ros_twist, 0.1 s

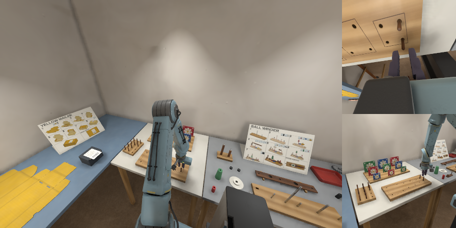R 90 -420 93, 0 0 -100, -100 -1 0, 20. Base. Camera -29 99 817, 30 -82 -50, -94 -34 0

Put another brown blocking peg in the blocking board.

twist: {linear: {x: 0.171, y: -0.043, z: 0.089}, angular: {x: -0.06, y: 0.02, z: 0.13}}
gripper: {position: 0.020}
cmd_vel: {linear: {x: 0.000, y: 0.000}, angular: {z: 0.00}}
